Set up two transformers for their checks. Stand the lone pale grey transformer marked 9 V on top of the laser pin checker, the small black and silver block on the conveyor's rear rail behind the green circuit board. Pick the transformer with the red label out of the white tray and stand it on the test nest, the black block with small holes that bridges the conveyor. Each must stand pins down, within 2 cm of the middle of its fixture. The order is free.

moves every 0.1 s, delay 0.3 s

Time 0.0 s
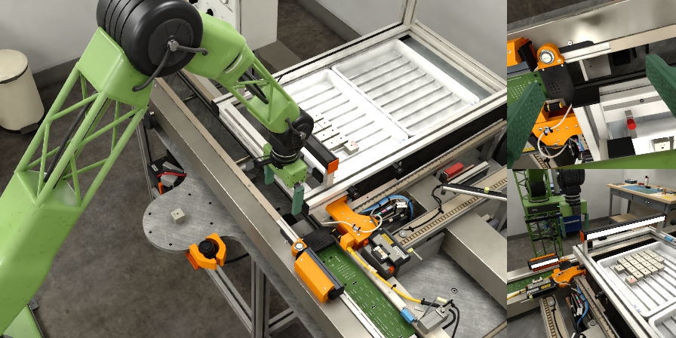C549 R519788473500600500445500583104e462634431

hold
B500503499
B500513496
B500525493
B500537490
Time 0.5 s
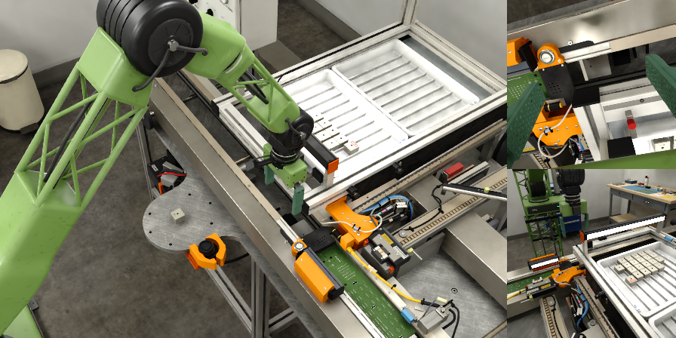C549 R519788473500600500445500584104e462634431

B500546488
B499553485
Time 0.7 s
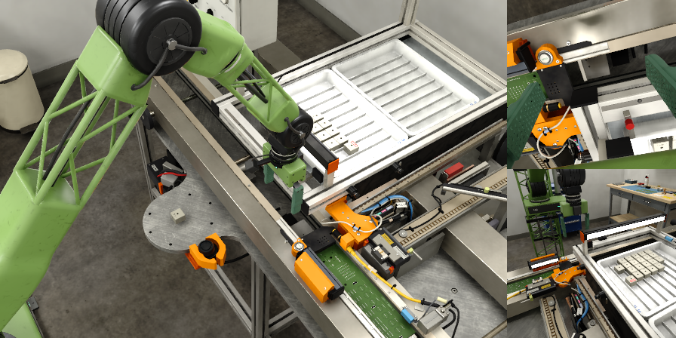C549 R518788475500600500446500584104e461634432

B498557484
B498558484
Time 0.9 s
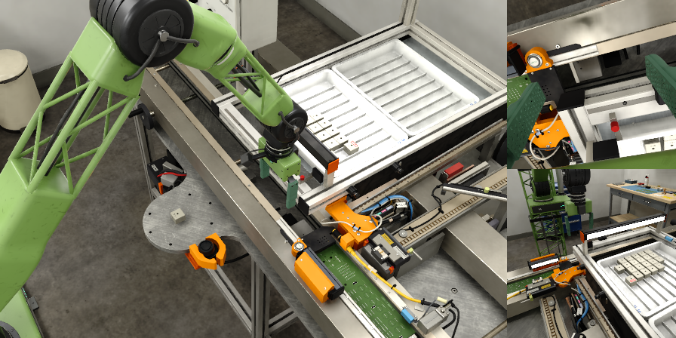C549 R515789480500600500447500585104e458634437

B498556484
B497552485
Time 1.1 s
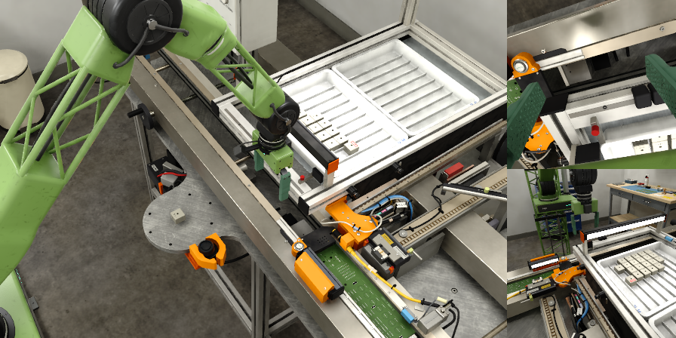C549 R509788488500600500450500586104e451634449

B496546487
B497537490
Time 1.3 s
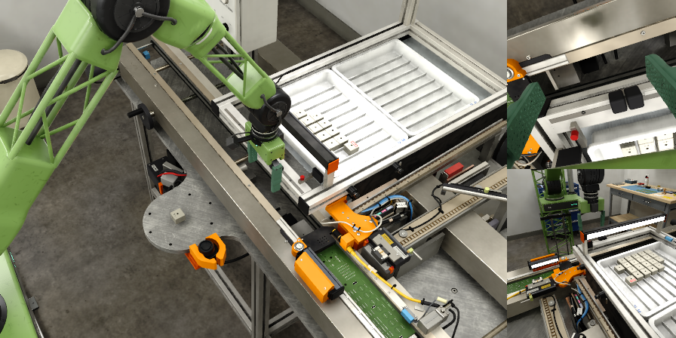C549 R506789493500600500451500587104e448634453

B498526493
B498514496
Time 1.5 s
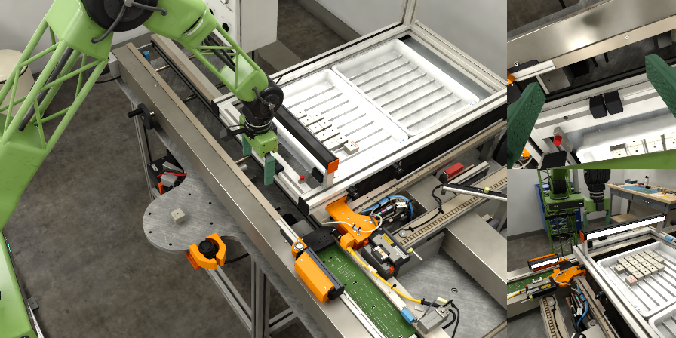C549 R502789499500600500453500588104e443634460

hold
hold
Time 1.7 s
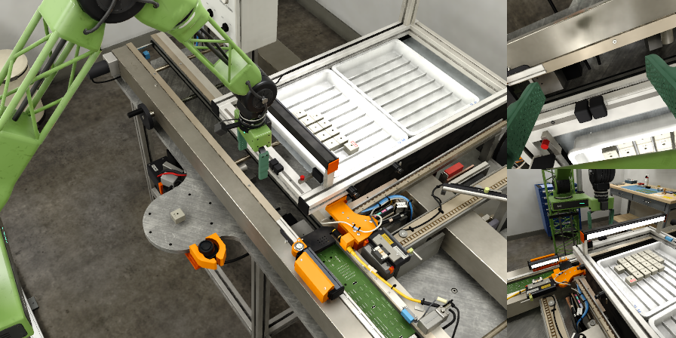C549 R500789503500600500455500589104e439634466

hold
hold
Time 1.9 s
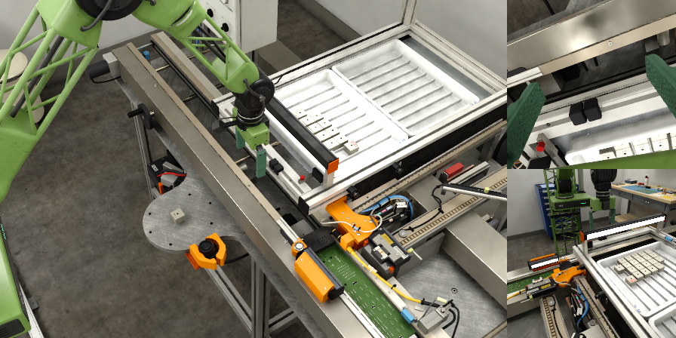C549 R499788504500600500455500589104e438634468

hold
hold
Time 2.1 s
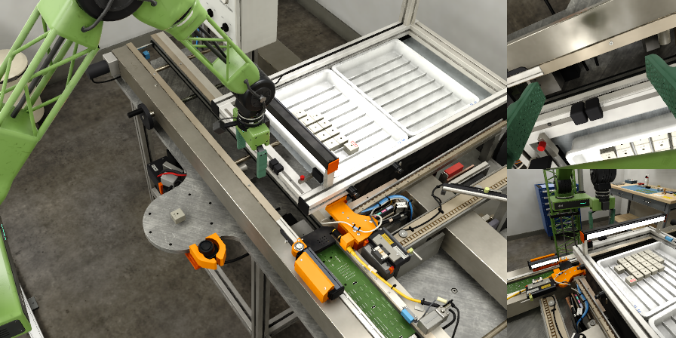C549 R499789503500600500455500589104e438634468

hold
R494504500
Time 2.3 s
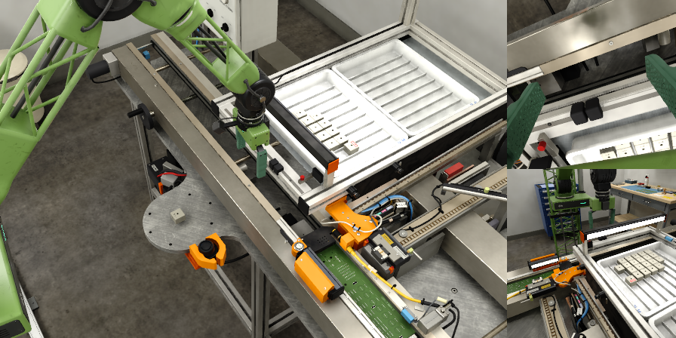C549 R499789504500600500455500589104e438634468

R488509500
R477517500499499502500
R467524500498497504500
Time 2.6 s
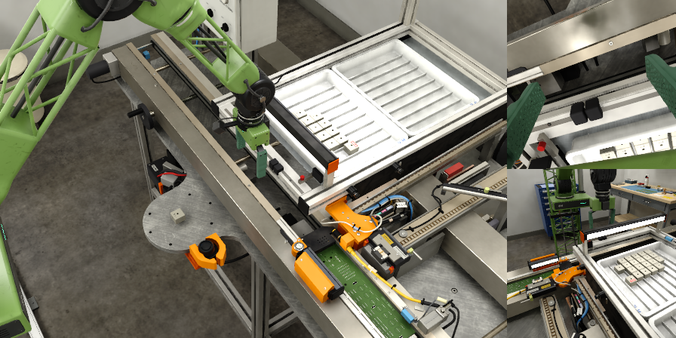C549 R499789504500600500455500589104e438634468

R460529500497497505500
R457530500497497506486
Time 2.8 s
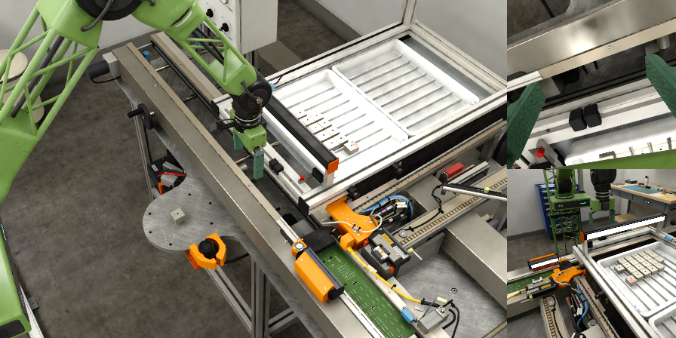C549 R495791504499600500455500589104e438634470

R455531499497496506500
R455532499497496506476
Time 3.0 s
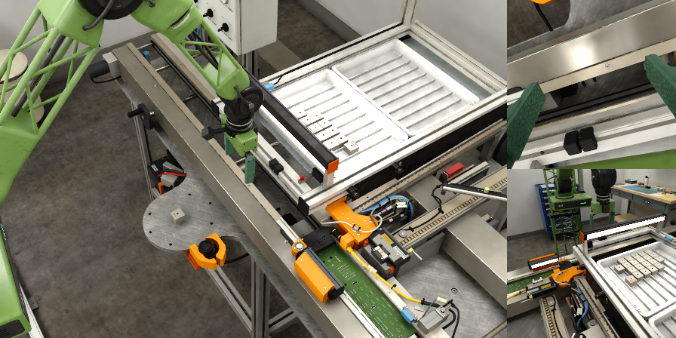C549 R487798504496600498453500588104e438636474

R455533500496497506500
R457534500496497505490
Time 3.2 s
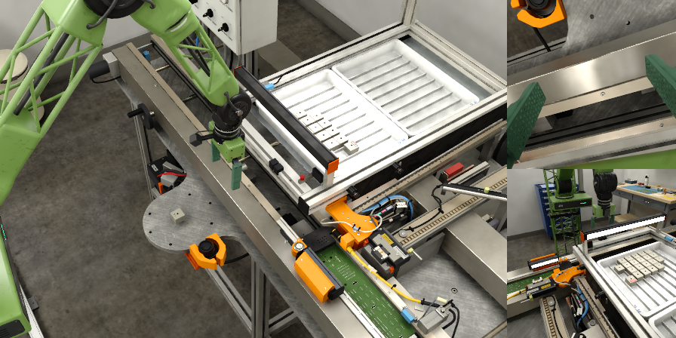C549 R479803504493600496451500587101e438638476

R459537500498498504500
R463538500499499503500
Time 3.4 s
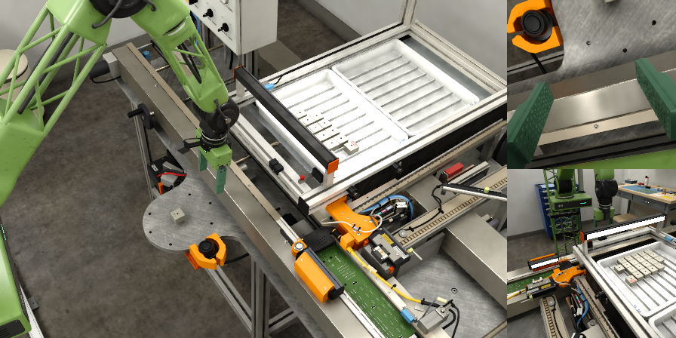C549 R467812503488599492448500585077e439643484

R472539500
R480537500
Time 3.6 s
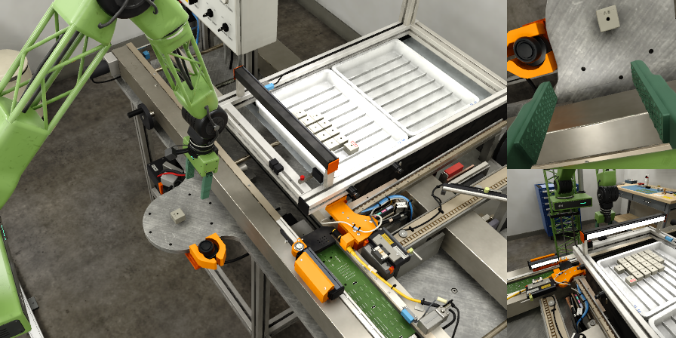C549 R460818503485598490446501584070e439646487

R488528500
R496518500
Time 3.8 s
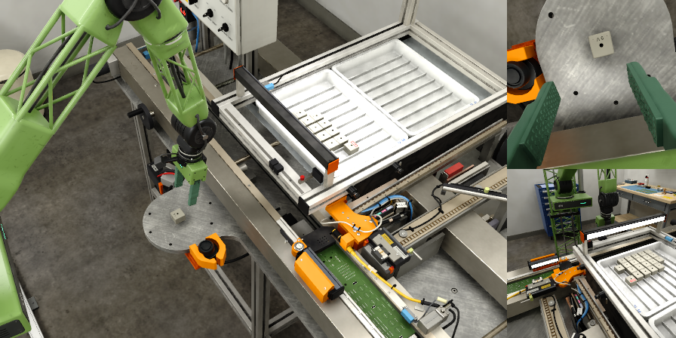C549 R451826503483598489446500584067e441652493

R499508500
R500503500
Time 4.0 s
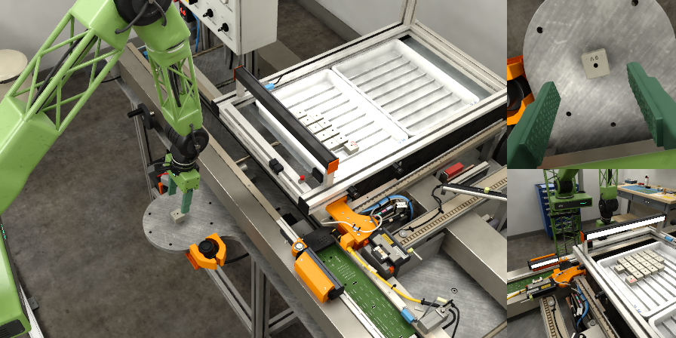C549 R446836503483598488446500584067e444661500

hold
hold
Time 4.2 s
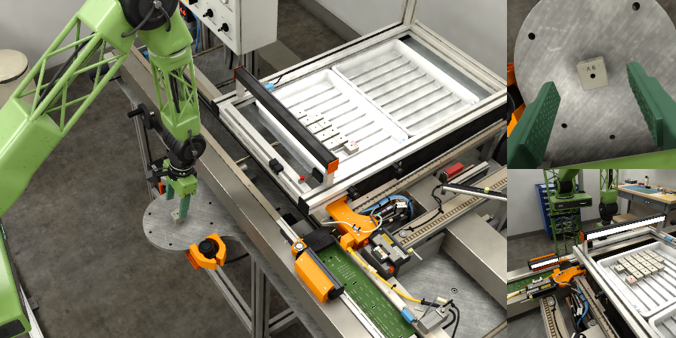C549 R445839503483598488446500584067e445662501

R501505500500500500496
R501512500500500500489
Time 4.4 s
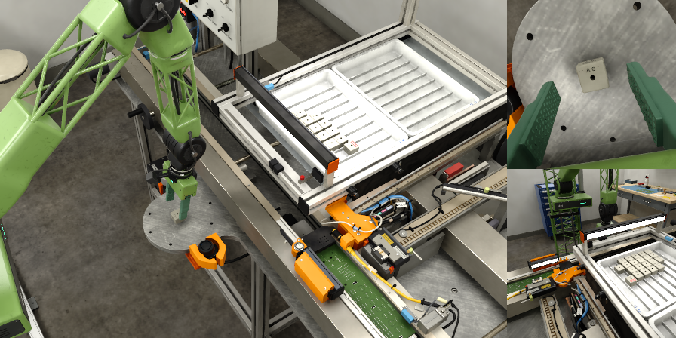C549 R445840503483598489446500584067e445663501

R501519500
R500521500
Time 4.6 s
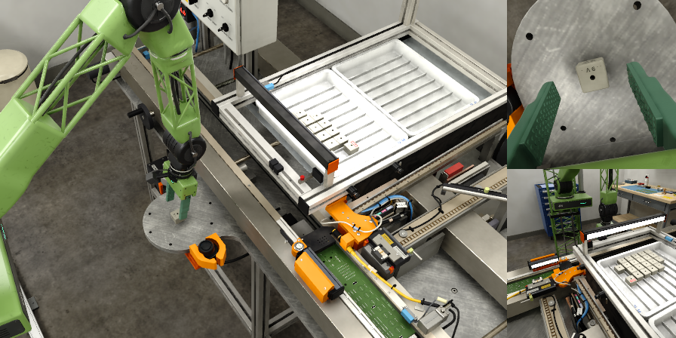C549 R445840503483598489446500584067e445663501

R500519500
R500514500
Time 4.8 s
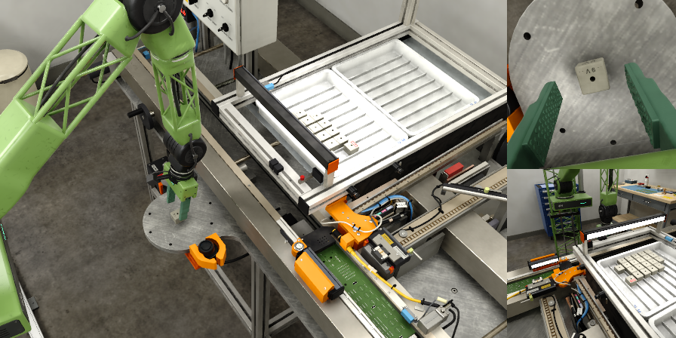C549 R446843503483598489446500584056e448668503

R499507499
hold
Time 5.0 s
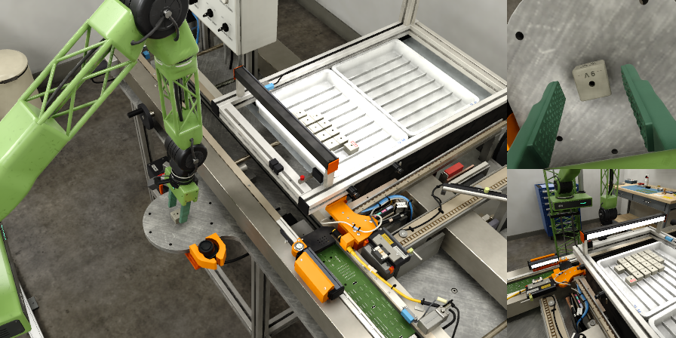C549 R445847503482598488446500584056e449670504

hold
R500500500500500500465
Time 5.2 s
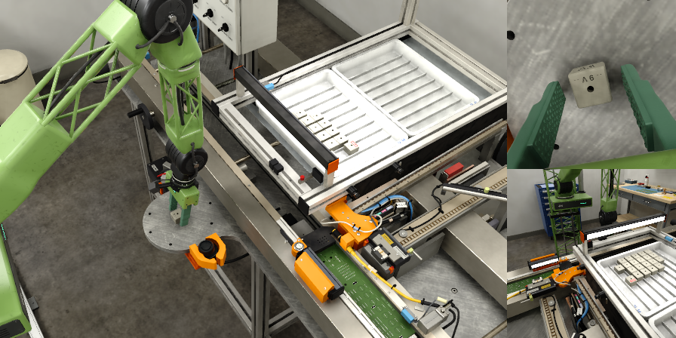C549 R446850503482598488446500584056e451673505

hold
hold
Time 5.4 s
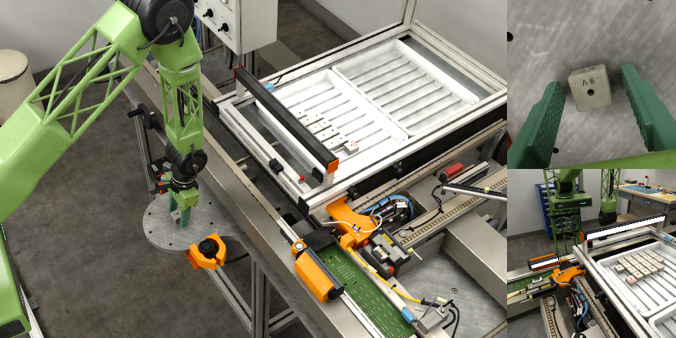C549 R445851503483598489446500584056e451674505

hold
hold
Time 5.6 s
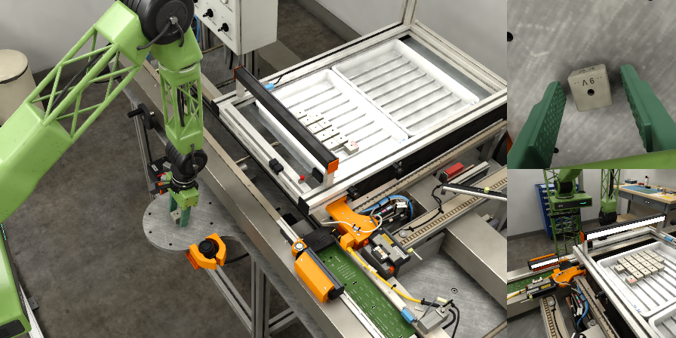C549 R445851503482598488446500584050e451674505

hold
hold
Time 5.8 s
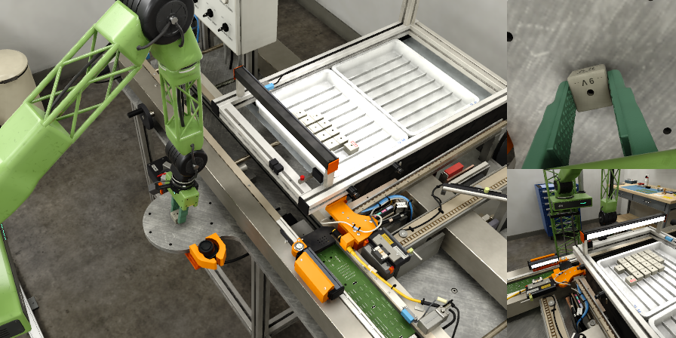C549 R445851503482598488446500584031e451674505

hold
R500494500
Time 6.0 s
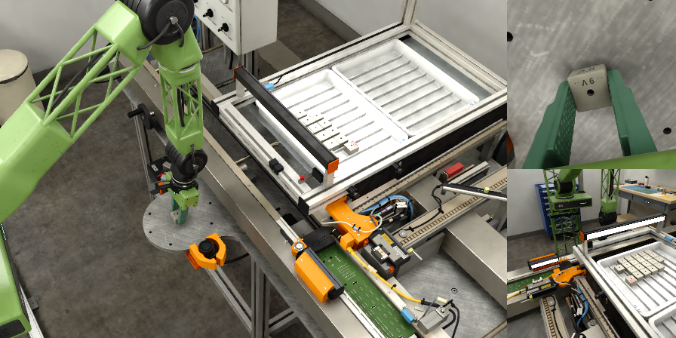C549 R445851503482598488446500584031e451674505

R500487500
R500477500
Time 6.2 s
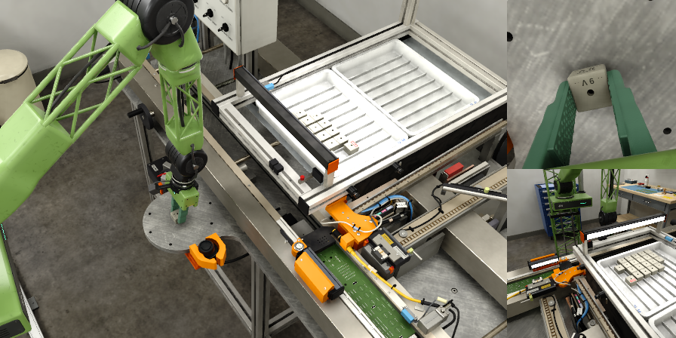C549 R445851503482598488446500584031e451674505

R500469500
R500464500
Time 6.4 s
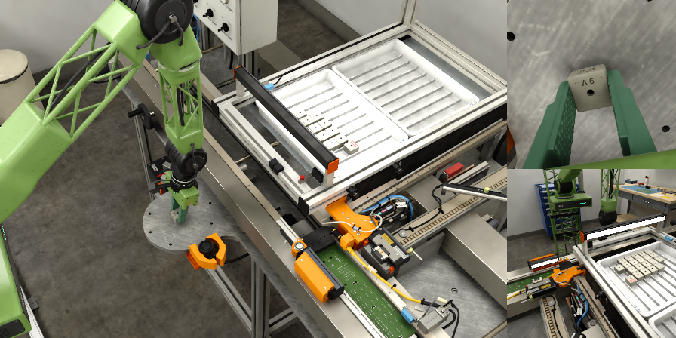C549 R445848503483598489446500584031e450671504

R500466500
R500475500
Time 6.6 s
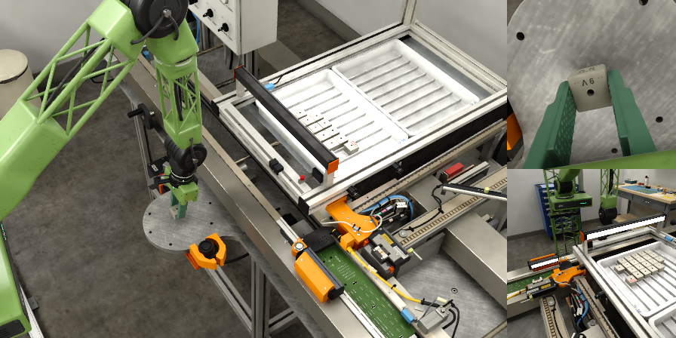C549 R446844503483598489446500584031e448668503

R500485500
R500493500
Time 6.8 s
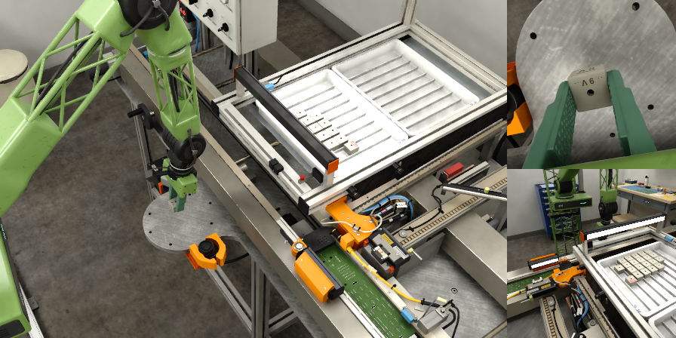C549 R445835503483598489446500584031e444661500

hold
hold
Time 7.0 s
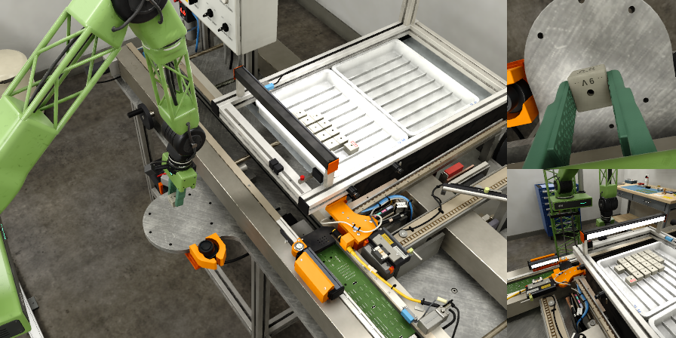C549 R445831503483598489446500584031e441655497

hold
R505498497
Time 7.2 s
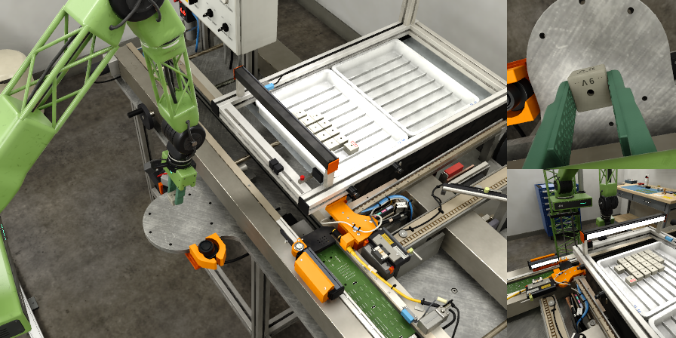C549 R445830503482598488446500584031e440654497

R512495492
R521491485
R529487480
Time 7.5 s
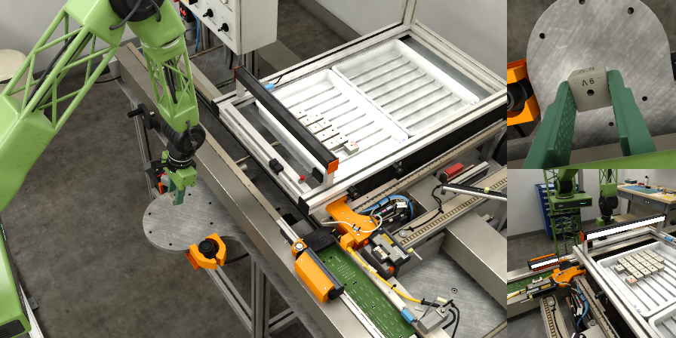C549 R446829502483598488446500584031e441654496

R536483476
R539482473
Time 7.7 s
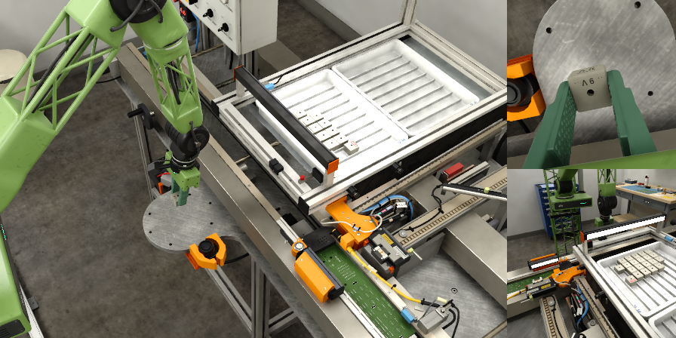C549 R449828500482598489446500584031e442653494

R541482472
R541482472
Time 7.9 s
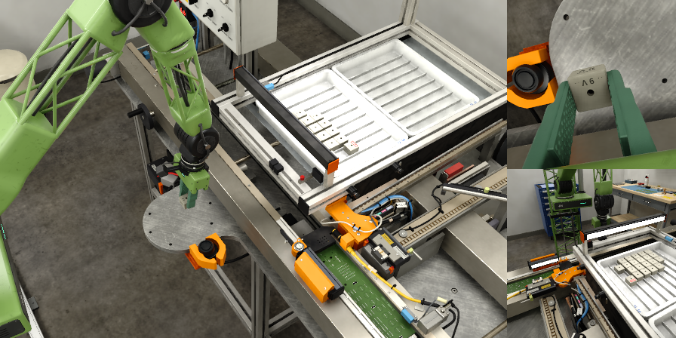C549 R456825496482598489446500584031e444651488

R541482472
R541482472
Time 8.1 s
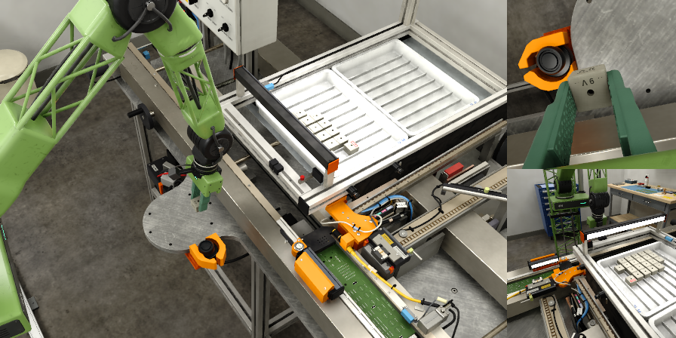C549 R465821489482598489446500584031e447649481

R542483473
R543484474
